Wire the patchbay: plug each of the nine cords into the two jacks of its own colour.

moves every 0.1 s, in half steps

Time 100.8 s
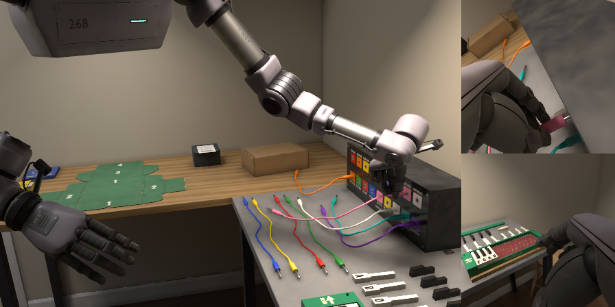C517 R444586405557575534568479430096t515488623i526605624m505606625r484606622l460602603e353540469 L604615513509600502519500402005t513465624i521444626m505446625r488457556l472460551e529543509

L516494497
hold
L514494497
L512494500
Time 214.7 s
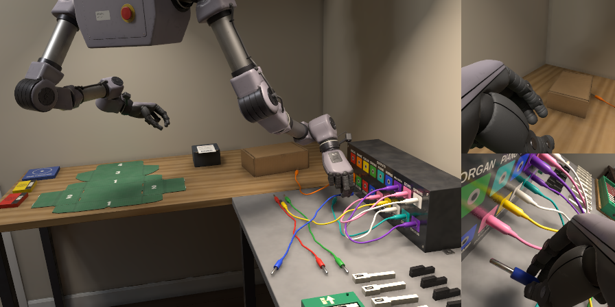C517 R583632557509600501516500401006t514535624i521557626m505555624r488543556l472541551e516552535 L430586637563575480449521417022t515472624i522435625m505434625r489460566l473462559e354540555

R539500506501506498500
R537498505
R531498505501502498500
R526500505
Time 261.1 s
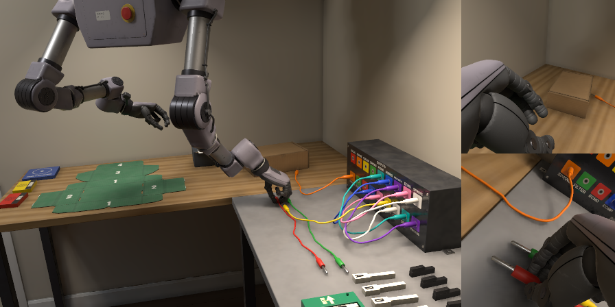C517 R532646582500600509599499513006t515536624i521558625m505556624r489540563l473538557e470552519 L430586637564575480449521417022t515472624i522435625m505434625r489460566l473462559e354540555

Rl500500498
Rr500500497l500500498
Ri499482492l500501498
R500502500r500501497l500501498
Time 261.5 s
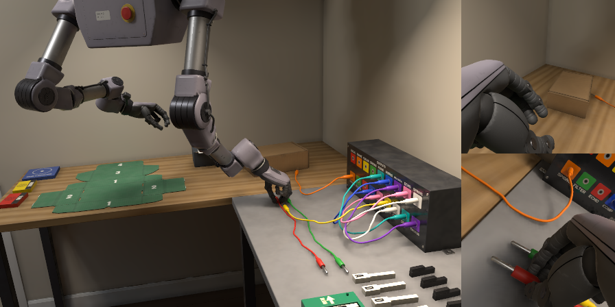C517 R532646582500600509599499513006t515536624i521558625m505556624r489540559l473538554e470552519 L430586637564575480449521417022t515472624i522435625m505434625r489460566l473462559e354540555

R500496500
R500486500r500501498l500501498
R502468501500502500500
R503450499500506500500
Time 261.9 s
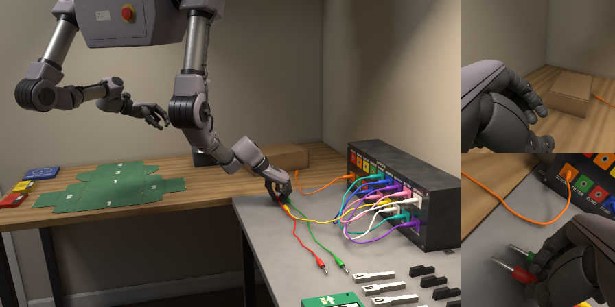C517 R532643582500600509599499512006t515536624i521558625m505556624r488541557l472539552e469552518 L430586637564575480449521417022t515472624i522435625m505434625r489460566l473462559e354540555

R505434498500514500500r500502499l500501499
R512422497500526500500
R523416493500542500500
R534414491500556500500
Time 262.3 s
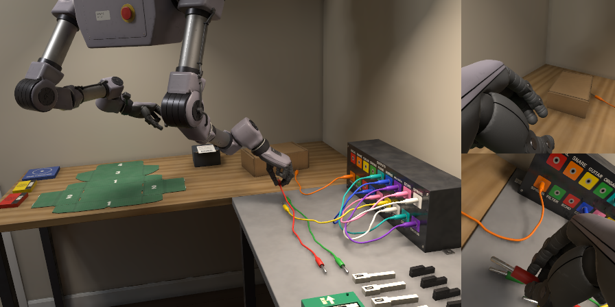C517 R534627581502600509600499494006t515536624i521558625m505556624r488543556l472540551e465550516 L430586637564575480449521417022t515472624i522435625m505434625r489460566l473462559e354540555

R548422486499566502500
R562430483499570502500
R575446478498570499500
R585462476498572499500
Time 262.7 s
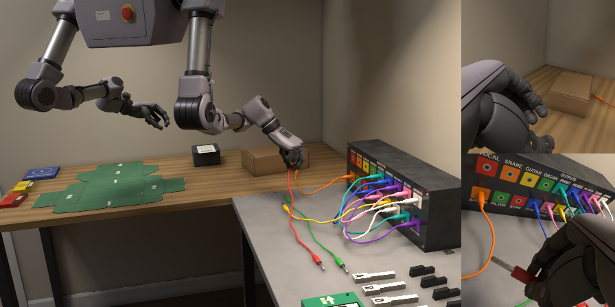C517 R546613578505600508585500448006t515536624i521558625m505556624r488543556l472540551e475553521 L430586637564575480449521417022t515472624i522435625m505434625r489460566l473462559e354540555

R590484474497570501500
R592500475499572502500
R591520476498572499500
R584538478498568499500
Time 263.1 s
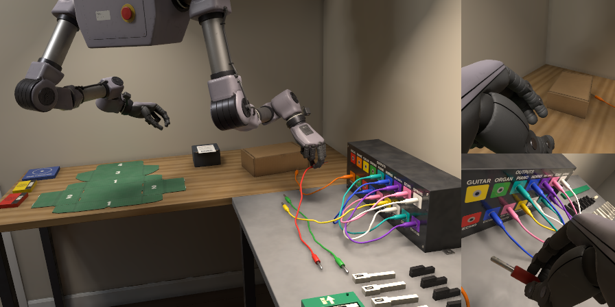C517 R564613572507600505550501413006t515536624i521558625m505556624r488543556l472540551e499555528 L430586637564575480449521416022t515472624i522435625m505434625r489460566l473462559e354540555

R573554482500558500500
R561562485500544500500
R543562491500526500500
R530558496500514500500
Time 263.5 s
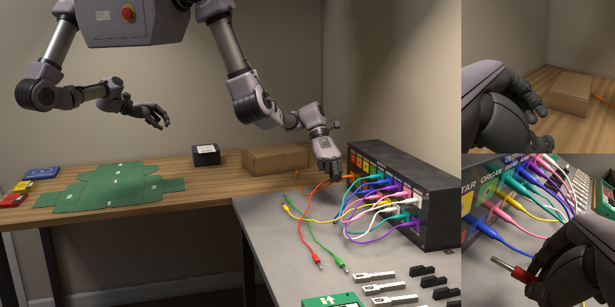C517 R577623569508600502520501402006t515536624i521558625m505556624r488543556l472540551e512554539 L430586637564575480449521416022t515472624i522435625m505434625r489460566l473462559e354540555

R516542498
R508526501
R504512500
hold
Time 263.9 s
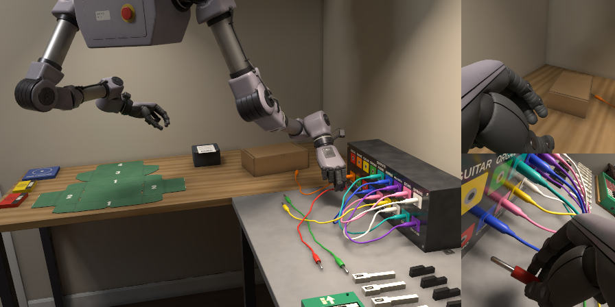C517 R580632569508600502516501401006t515536624i521558625m505556624r488543556l472540551e514554544 L430586637564575480449521417022t515472624i522435625m505434625r489460566l473462559e354540555

R500500500
hold
hold
R508500501
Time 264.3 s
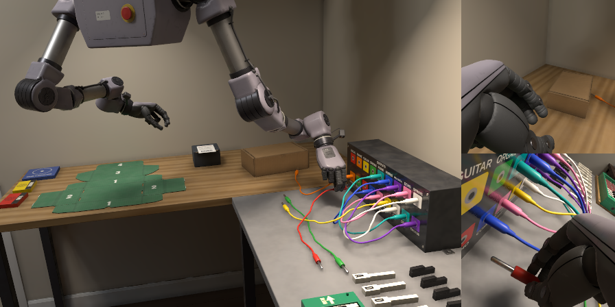C517 R580632569508600502516501401006t515536624i521558625m505556624r488543556l472540551e514554544 L430586637564575480449521417022t515472624i522435625m505434625r489460566l473462559e354540555

R521500503500502500500
R533500505500504500500
R538500508499504502500
R534500508
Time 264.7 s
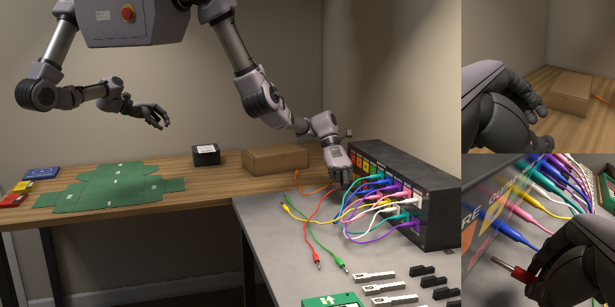C517 R586632570508600502514501401006t515536624i521558625m505556624r488543556l472540551e518552549 L430586637564575480449521417022t515472624i522435625m505434625r489460566l473462559e354540555

R530498507
R527498503
R525498502
R518498504
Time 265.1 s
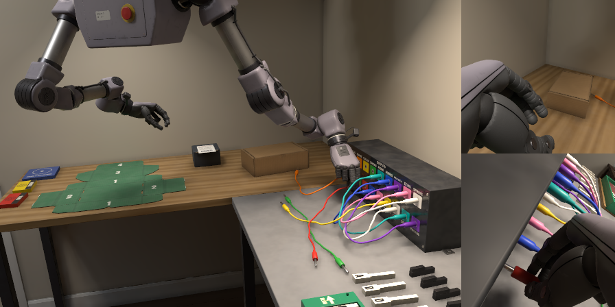C517 R592632571507600502514501401006t514536624i521558625m505556624r488543556l472540551e522550554 L430586637564575480449521417022t515472624i522435625m505434625r489460566l473462559e354540555

R512500503
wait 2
R507496503
hold
Rt507536481i498480490m500484491
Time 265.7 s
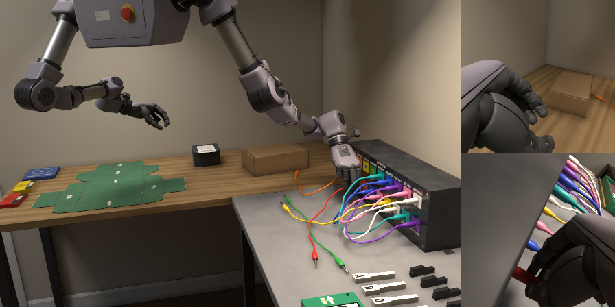C517 R592632571507600501514500401006t514536624i521558625m505556624r488543556l472540551e523550555 L429586637563575480449521417022t515472624i522435625m505434625r489460566l473462559e354540555

Rt508538479i498478489m500482490
R510498502
R512496503t508539478
R514494504
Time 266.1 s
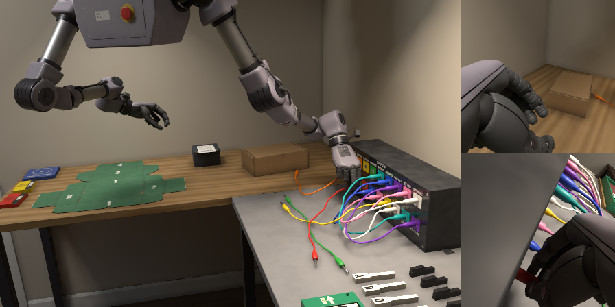C517 R593632571507600501514500401005t514536624i521558625m505556624r488543556l472540551e523549556 L429586637563575480449521417022t515472624i522435625m505434625r489460566l473462559e354540555

R515492505
R511494505
R507498503
hold
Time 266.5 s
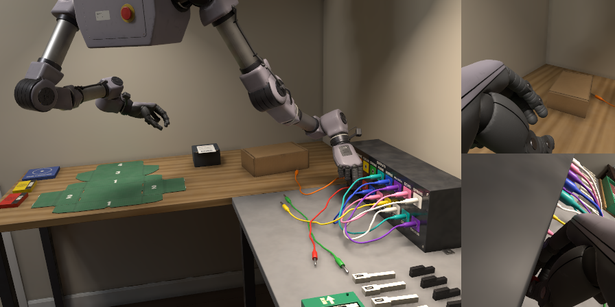C517 R594632571507600501514500401005t514536624i521558625m505555624r488543556l472540551e524549557 L429586637563575480449521417022t515472624i522435625m505434625r489460566l473462559e354540555

R507498503
hold
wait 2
R504500502
R502502501
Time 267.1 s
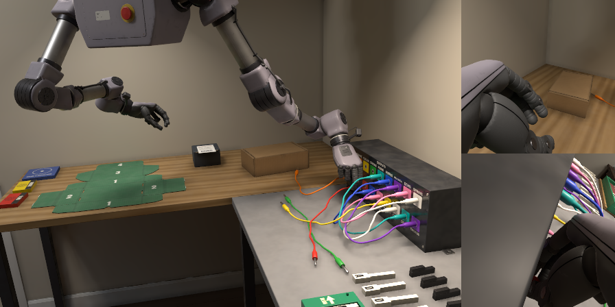C517 R594632571507600501514500401005t514536624i521558625m505555624r488543556l472540551e524549557 L429586637563575480449521417022t515472624i522435625m505434625r489460566l473462559e354540555

hold
R502500501t506530486i499483493m500486493
Rt502511497i500494498m500495498
Rt500499500i500501500m500501500
